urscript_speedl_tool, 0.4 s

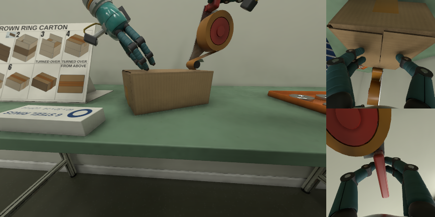R 159 -186 421, -37 2 93, -91 -21 -36, 15, tips 0 -18 144, 12 14 146, -12 16 146. L -59 -2 354, 56 81 17, -39 8 92, 70, tips 0 44 145, 12 -44 146, -12 -43 147. Base. Head -8 22. Camera 122, 0 37 93, 100 0 0

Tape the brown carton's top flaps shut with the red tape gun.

speedl(in_tool([0.006, 0.013, 0.002, 0.00, 0.00, -0.08]), a=5) # right
rq_move(254) # right
set_thumb([0.000, 0.000, 0.000]) # right
set_index([0.000, 0.000, 0.000]) # right
set_middle([0.000, 0.000, 0.000]) # right
speedl(in_tool([0.000, 0.000, 0.000, 0.00, 0.00, 0.00]), a=5) # left
rq_move(98) # left
set_thumb([0.000, -0.002, 0.002]) # left
set_index([0.000, 0.002, 0.002]) # left
set_middle([0.000, 0.000, 0.000]) # left
set_base([0.000, 0.000, 0.000])
set_head([0.00, 0.00])
